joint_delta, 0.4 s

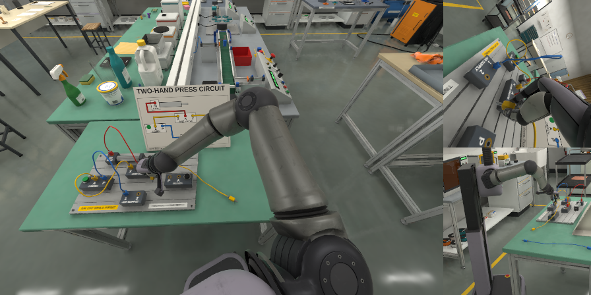R joints 109 17 46 102 36 24 -105, 517 76 103, 22 0 -98, 61 78 13, 7, tips 13 21 104, 14 42 105, 5 38 52, -9 36 47. Torso joints 822. Base. Camera 119 -34 668, 55 -27 -79, -44 -90 0

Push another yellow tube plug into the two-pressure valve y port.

R521446463467430504434493t502514497i501492497m500499501r500500500 B500500500
